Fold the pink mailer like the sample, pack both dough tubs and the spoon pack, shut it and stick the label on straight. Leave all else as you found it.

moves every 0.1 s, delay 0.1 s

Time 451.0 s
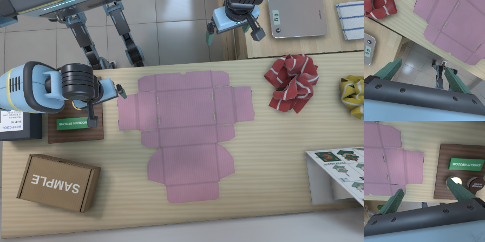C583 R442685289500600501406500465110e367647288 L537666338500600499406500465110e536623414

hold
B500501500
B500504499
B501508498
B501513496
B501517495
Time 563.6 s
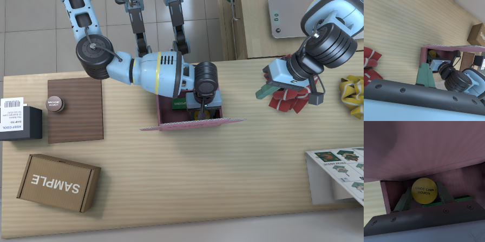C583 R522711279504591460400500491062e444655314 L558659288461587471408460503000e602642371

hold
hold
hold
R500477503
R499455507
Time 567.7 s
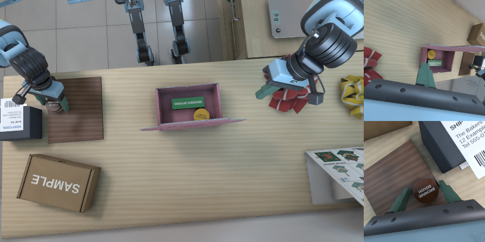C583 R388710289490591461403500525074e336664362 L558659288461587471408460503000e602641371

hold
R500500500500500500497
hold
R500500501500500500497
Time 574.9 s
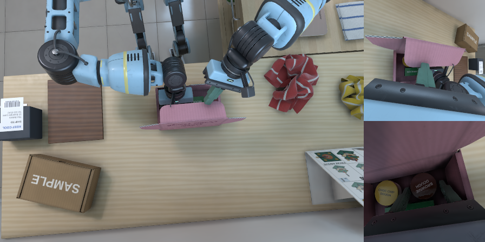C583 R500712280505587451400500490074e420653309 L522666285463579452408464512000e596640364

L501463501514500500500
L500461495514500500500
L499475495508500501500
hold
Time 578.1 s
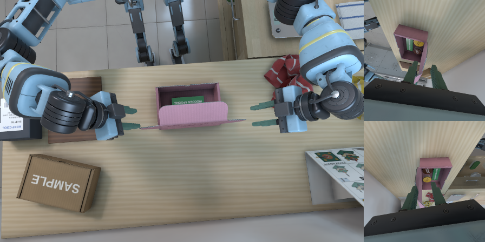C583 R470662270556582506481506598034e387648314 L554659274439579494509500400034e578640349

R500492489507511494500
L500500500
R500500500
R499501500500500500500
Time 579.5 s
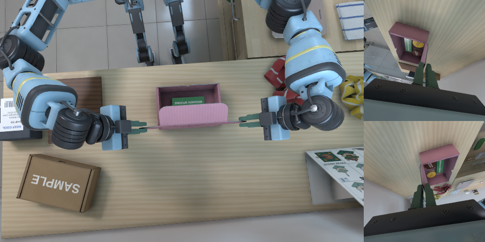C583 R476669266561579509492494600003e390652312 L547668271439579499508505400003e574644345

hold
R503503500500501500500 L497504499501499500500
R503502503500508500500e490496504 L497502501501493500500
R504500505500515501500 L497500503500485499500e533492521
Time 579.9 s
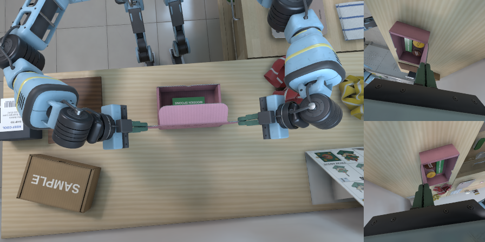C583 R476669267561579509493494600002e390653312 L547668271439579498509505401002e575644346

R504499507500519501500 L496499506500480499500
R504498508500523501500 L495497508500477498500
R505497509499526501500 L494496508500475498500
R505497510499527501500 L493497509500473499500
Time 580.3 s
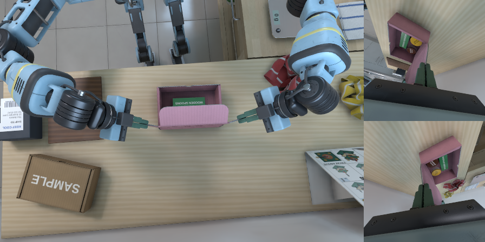C583 R477669269560580492521494598002e383649315 L547668273443580482536504407002e589641357

R506497509500527501500 L492498509501473499500
R507498508500526501500 L492498508501473499500e508478521
R507498507500526501500 L492499507501473498500
R508498507500527501500 L491499507501474498500e499481512
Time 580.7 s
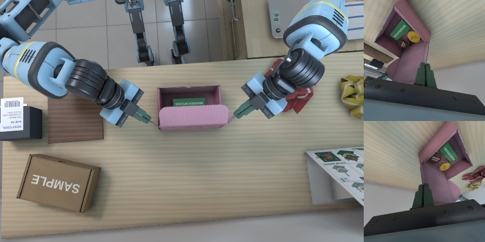C583 R479668273548581466561496579002e382641318 L544667276458581458574503432002e597631370

R508498506500527501500 L491499506501474499500e497487506
R509499505499527501500 L491499505501474499500e494490501
R508499504499527501500e527479500 L491500504501473499500e492493495
R508499503499527501500e530479500 L491500503501473499500e488495490
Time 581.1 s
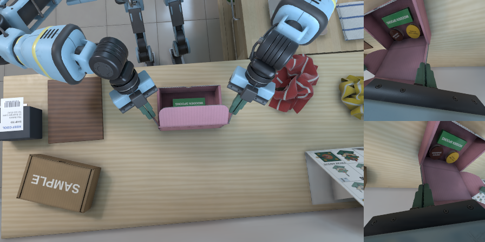C583 R482668275529582451588498548002e392633318 L541667278479582446594501466002e594627371

R508498502499527501500 L492499502501473499500e485497486
R508499501499526501500 L492500501501473498500e482499482
R507499501498523501500 L493500501500476499500e484501483
R503500502495513500500 L496501503497486500500e494504491
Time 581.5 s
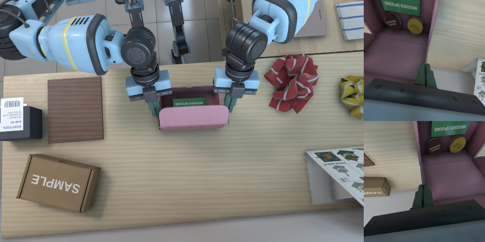C583 R485668277506582443599500511002e407626318 L537666279504582442600499506002e588626364

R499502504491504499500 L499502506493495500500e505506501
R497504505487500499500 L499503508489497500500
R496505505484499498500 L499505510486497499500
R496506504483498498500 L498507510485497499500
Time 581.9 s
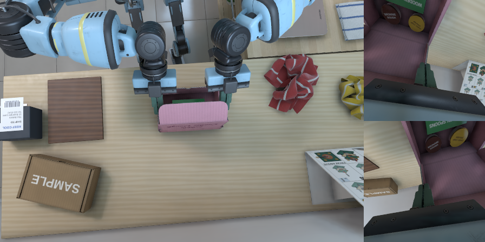C583 R486669278503576435600500505002e406625318 L535668281510575434599500514002e590628365

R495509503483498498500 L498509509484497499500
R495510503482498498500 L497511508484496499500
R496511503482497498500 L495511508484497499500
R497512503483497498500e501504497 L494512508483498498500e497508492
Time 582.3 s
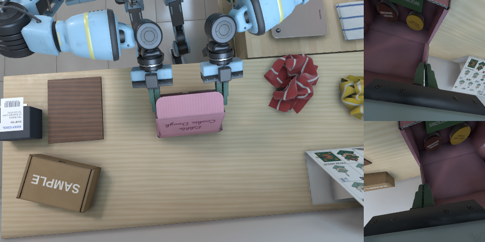C583 R484673280508554416600498508002e404627318 L534672285516554417598501519006e593631365

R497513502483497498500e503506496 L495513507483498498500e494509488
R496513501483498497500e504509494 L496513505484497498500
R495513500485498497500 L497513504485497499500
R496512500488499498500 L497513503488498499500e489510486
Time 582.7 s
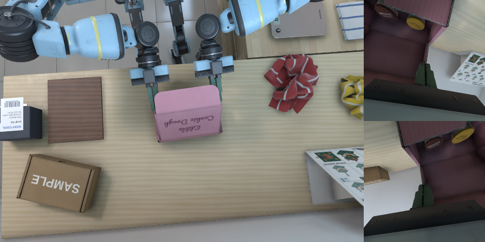C583 R482677280513534407599497513002e405629316 L532676287519534408598502521002e591634361

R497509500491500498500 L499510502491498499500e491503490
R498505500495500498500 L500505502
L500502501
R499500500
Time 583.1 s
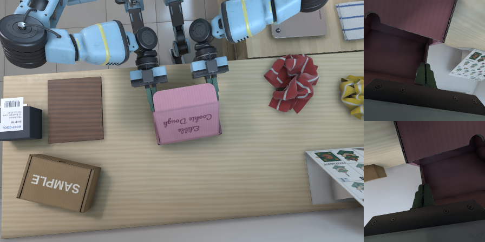C583 R482681281516521403599497516002e407633314 L531680288522521405597503523002e587637357

hold
hold
L501500500500500501512
hold
hold
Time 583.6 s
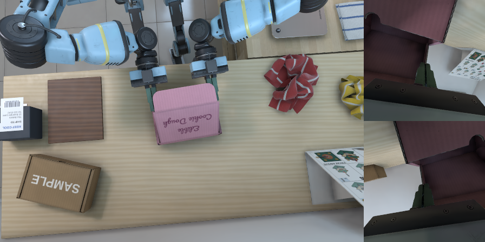C583 R481681281516521403599497515002e407633314 L531680288522521405597503523012e587637357

hold
L500499505501500500500
L500494520502501499500
L502489528504505497503e513486518
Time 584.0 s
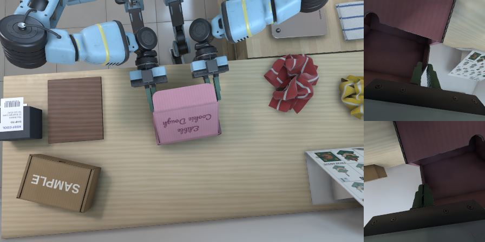C583 R481681280516521403599497515002e407633314 L531680290522522405597503523014e588637358

L509487519510511493500e530486535
L516488505515516489505e542498546
L519488498517519488500e542509548
L517487495517520489505e533510542
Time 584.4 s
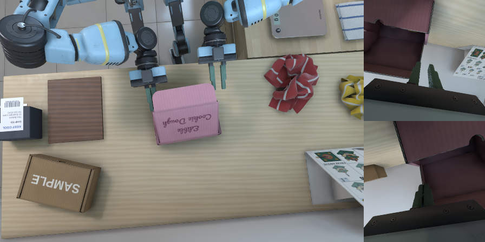C583 R481681281516521403599497515002e407633314 L536675297508536407599489504020e603635376

L511486495516520489500e518506528
L504485494516519488507e508501513
L498486493517519488500e499500498
L493487493517520489507e493499488
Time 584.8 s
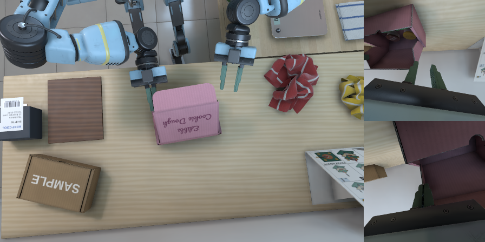C583 R481681281516521403599497515002e407633314 L540669295492556417595478476032e607636383

L490486492517520489500
L488487492517520488507
L484489493517520488500
L482493494517519489503
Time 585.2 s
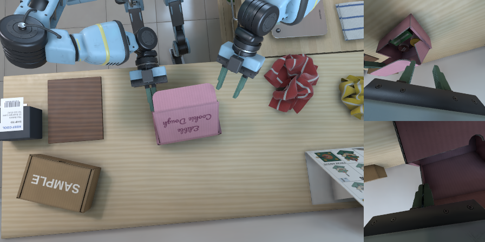C583 R481681281516521403599497515002e407633314 L536663291482577439579475445046e602633376

L481498495517519489500
L478501495517519488505
L473503495517519488500
L469505496517520489504
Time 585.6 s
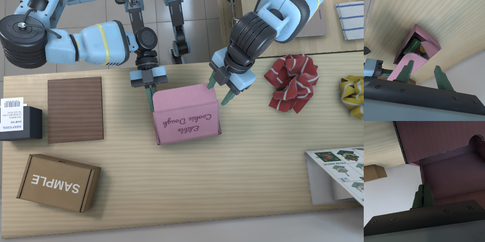C583 R481681281515521403599497515002e407633314 L528661289482593467556482419054e588628362

L468507496516519489500
L469507496515518489503
L473507496514517490500
R500500500500500500512 L480511497512513492500
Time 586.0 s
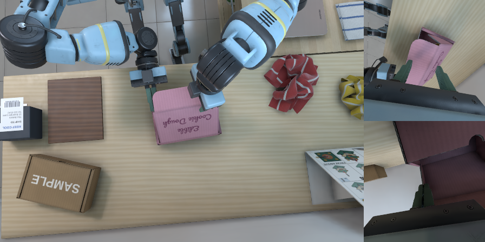C583 R481681281516521403599497515002e407633314 L513664287493600498525500403061e559629346

L489520498506507496500
L495524499
L499515500
L500506500
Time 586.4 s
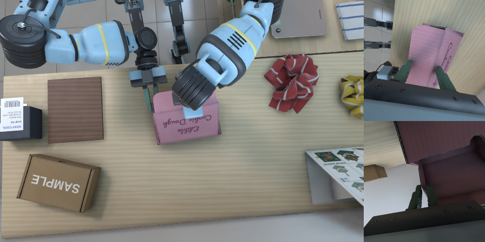C583 R481681281515521403599497515014e407633314 L508671286499600507516507402061e553632343

hold
hold
hold
hold
R494496515501498501500
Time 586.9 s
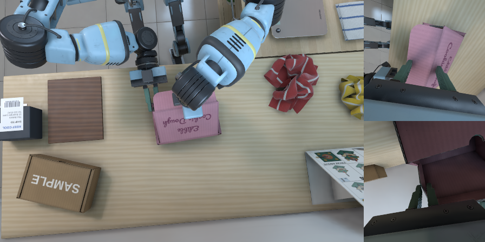C583 R481681281516521403599497515014e407633314 L508672286499600507517507402061e554632342

R489493527502495503507e486488507
R485495516506488508500
R484500498509482513511e442495517
R482502489510479515500e430511519
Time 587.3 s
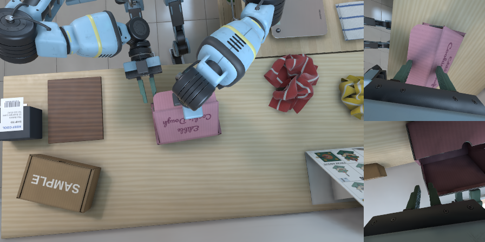C583 R477680287523526406597502524021e400629317 L508672286499600506517507402061e554633342

R483503487511479515510e433524519
R487503486511479515500e447525518
R492503487510478515514e464512517
R495505489510478515500e479504513
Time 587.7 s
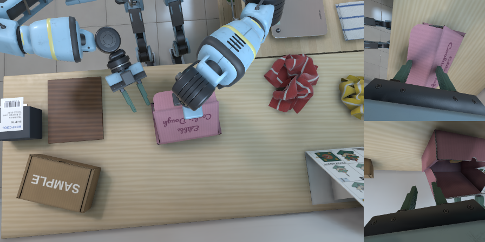C583 R470681281543550425580517557044e370637326 L508672286499600506517507402061e554632342

R498505490510478515513e491497508
R500505490510478515500e501492503
R501505490510479515514e508491498
R501506491511479515500e513502490
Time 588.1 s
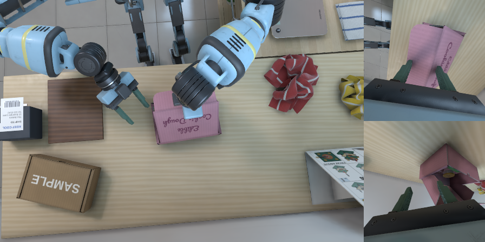C583 R469683277550567445557522579064e368636328 L508672286499600506517507402061e554633342

R502507492511478515513e518509484
R504508493511478515500
R506508494511478515506
R511510495510478515500
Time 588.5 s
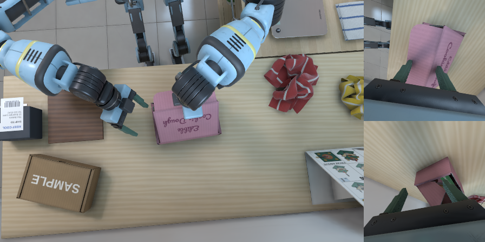C583 R471686273545586476521516597096e379638320 L508672286499600507517507402061e554633342

R516514495510478515504
R517516497509481514500
R515518499507484511500
R510521500504491507500
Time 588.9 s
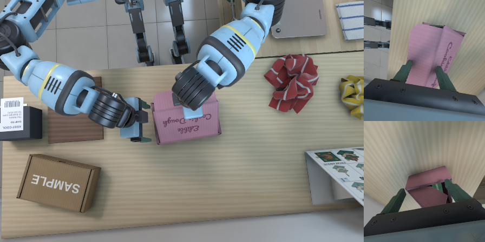C583 R477691272531595499491504600100e394640314 L508672286499600507517507402061e554633342

R504523500
R500515500500500500500
R499511500
hold
